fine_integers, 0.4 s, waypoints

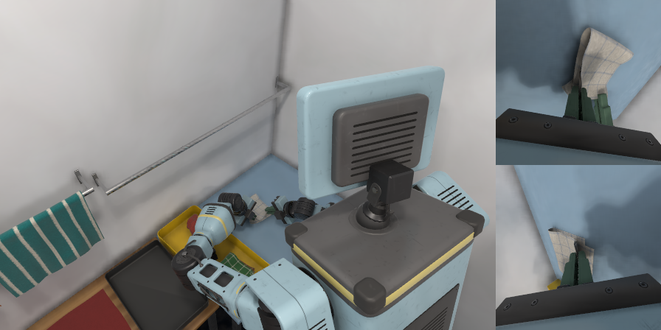R 521 -69 25, 70 27 -66, -62 -24 -75, 3. L 525 11 31, 4 -53 -85, 32 -80 52, 2. Base. Camera -122 456 1099, 60 -39 -70, -52 -85 2
52081,-6866,2499,-19567,13459,-6082,345,52520,1116,3089,25443,4292,-648,244,0,0,0

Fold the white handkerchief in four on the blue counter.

52352,-6774,2998,-19569,13457,-6085,1419,52696,708,3483,25445,4289,-650,1744,2,-4,0
